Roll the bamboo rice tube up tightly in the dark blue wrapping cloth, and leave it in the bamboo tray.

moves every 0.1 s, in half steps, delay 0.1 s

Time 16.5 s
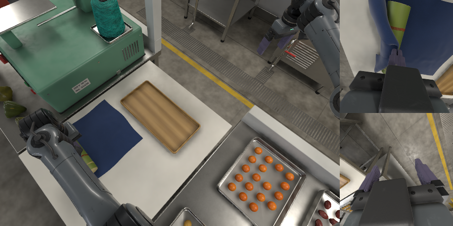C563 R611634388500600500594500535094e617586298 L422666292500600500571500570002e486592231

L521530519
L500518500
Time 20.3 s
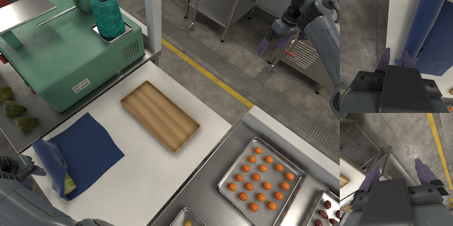C563 R611634388500600500594500535094e617586298 L394665265500600500571500570033e473589226

L524506527
L536498535
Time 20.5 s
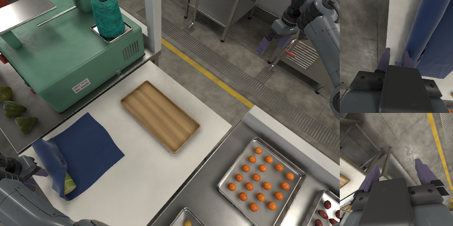C563 R611634388500600500594500535094e617586298 L395667266500600500571501570033e472589226

L540498536
L542502538
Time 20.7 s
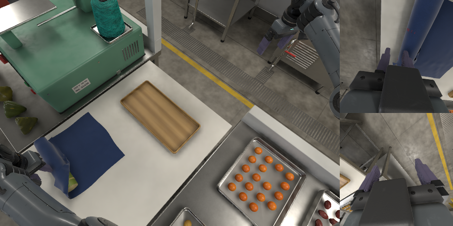C563 R611634388500600500594500535094e617586298 L398667270499600500571501570033e475589227

L543506540
L542508538
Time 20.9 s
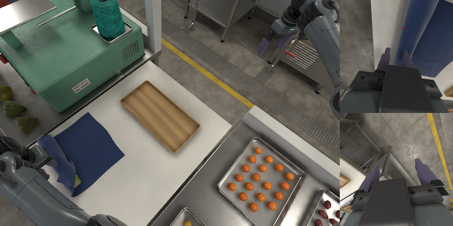C563 R611634388500600500594500535094e617586298 L403667274499600500571501570033e477590228

L542512538
L542508538
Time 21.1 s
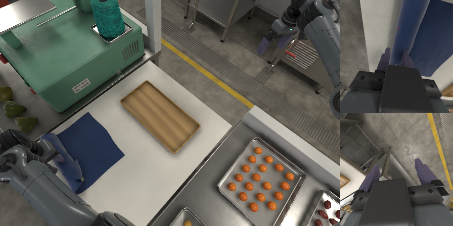C563 R611634388500600500594500535094e617586298 L407667278499600500571500570033e480591228

L540500536
L540498538
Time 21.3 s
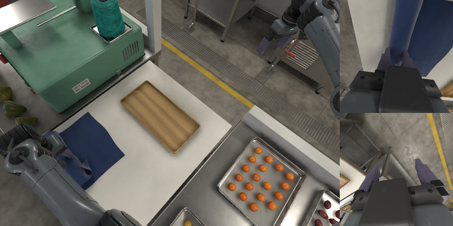C563 R611634388500600500594500535094e617586298 L411668282499600500571501570033e481591229

L540500538
L538504533
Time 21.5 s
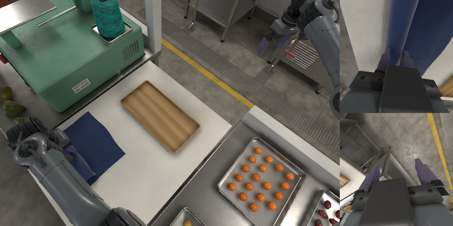C563 R611634388500600500594500535094e617586298 L415667286499600500571501570033e483592230

L530506526
L516500514
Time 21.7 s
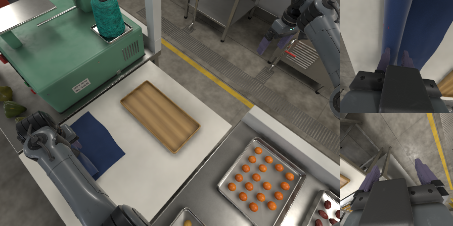C563 R611634388500600500594500535094e617586298 L419667290499600499571501570033e485592230

L504494501
L488484486
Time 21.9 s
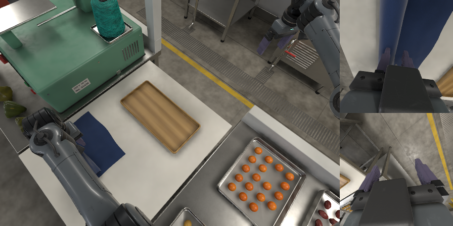C563 R611634388500600500594500535094e617586298 L421666292499600499571501570033e485592231

L474478474
L455486457
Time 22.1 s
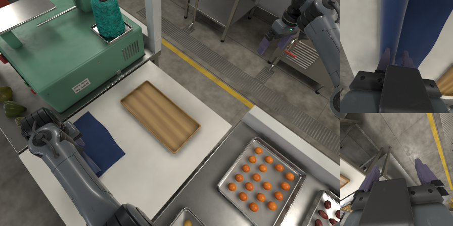C563 R612634388500600500594500535094e617586298 L420665291499600500571501570033e485592230

L443496444
L448500450
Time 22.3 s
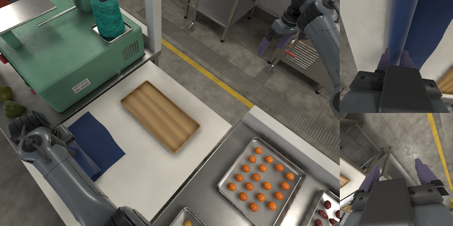C563 R611634388500600500594500535094e617586298 L416663287499600500571501570033e484592229

L464502467
L483502484
